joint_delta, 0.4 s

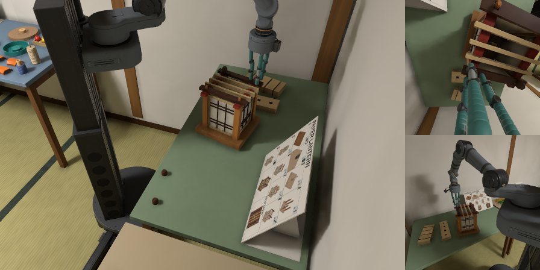R joints -11 29 50 91 -12 45 46, 608 -101 257, 0 0 -100, -97 -24 0, 33. Torso joints 919. Base. Camera 115 -1142 999, 18 70 -69, 97 -24 0

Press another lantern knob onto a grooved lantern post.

R506518410560491534467503
